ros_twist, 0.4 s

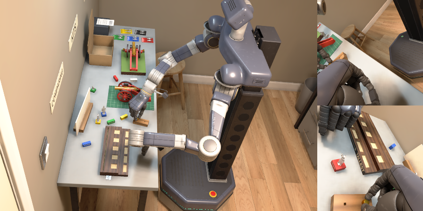R 457 127 854, 1 2 -100, 71 71 2, 0, tips 15 35 124, 16 57 125, 6 44 70, -10 40 63, -21 39 56. L 412 329 838, 0 0 -100, 36 93 0, 10, tips 15 -29 124, 16 -65 125, 7 -44 69, -10 -40 61, -21 -40 55. Base. Camera 523 1370 2138, -10 -72 -69, -99 2 12

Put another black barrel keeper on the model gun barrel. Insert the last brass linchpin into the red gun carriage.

right_twist: {linear: {x: -0.001, y: 0.001, z: 0.007}, angular: {x: 0.00, y: 0.00, z: 0.00}}
right_gripper: {position: 0.000}
right_thumb: {thumb_x: 0.000, thumb_y: 0.000, thumb_z: 0.000}
right_index: {index_x: 0.000, index_y: 0.000, index_z: 0.000}
right_middle: {middle_x: 0.000, middle_y: 0.000, middle_z: -0.006}
right_ring: {ring_x: 0.000, ring_y: 0.000, ring_z: -0.006}
right_little: {little_x: -0.001, little_y: 0.000, little_z: -0.004}
left_twist: {linear: {x: 0.001, y: 0.000, z: 0.013}, angular: {x: 0.00, y: 0.00, z: 0.00}}
left_gripper: {position: 0.000}
left_thumb: {thumb_x: 0.000, thumb_y: 0.000, thumb_z: 0.000}
left_index: {index_x: 0.000, index_y: 0.000, index_z: 0.000}
left_middle: {middle_x: 0.000, middle_y: 0.000, middle_z: -0.009}
left_ring: {ring_x: 0.000, ring_y: -0.002, ring_z: -0.008}
left_little: {little_x: -0.002, little_y: 0.000, little_z: -0.005}
cmd_vel: {linear: {x: 0.000, y: 0.000}, angular: {z: 0.000}}
